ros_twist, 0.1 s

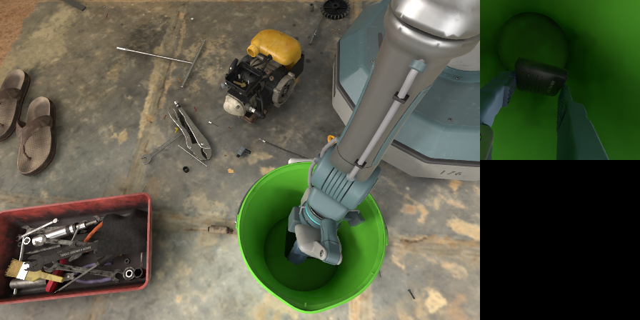R 335 490 140, 22 35 -91, -3 93 35, 71. Camera 358 588 819, 16 -39 -91, -98 -13 -11

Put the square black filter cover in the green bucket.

twist: {linear: {x: 0.000, y: 0.000, z: 0.000}, angular: {x: 0.00, y: 0.00, z: 0.00}}
gripper: {position: 0.090}
